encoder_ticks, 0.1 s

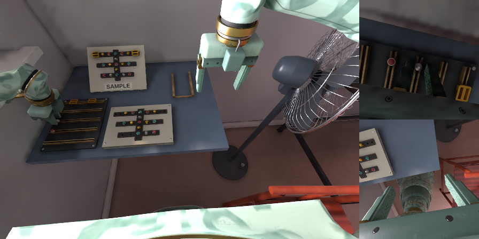R joints 104 35 -80 113 -124 125 35, 421 -127 242, 0 0 -100, 0 -100 0, 90. L joints 91 59 -105 86 -138 93 -84, 507 463 27, 2 33 -94, 100 0 2, 22. Torso joints 310. Base. Camera 148 -5 505, 55 -4 -83, -8 -100 0
3235,2451,1136,3338,640,3470,2451,90,3082,2721,854,3029,476,3103,1088,22,310,0,0,2048

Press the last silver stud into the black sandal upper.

3235,2451,1136,3338,640,3470,2451,90,3081,2721,853,3030,476,3102,1089,0,310,0,0,2048
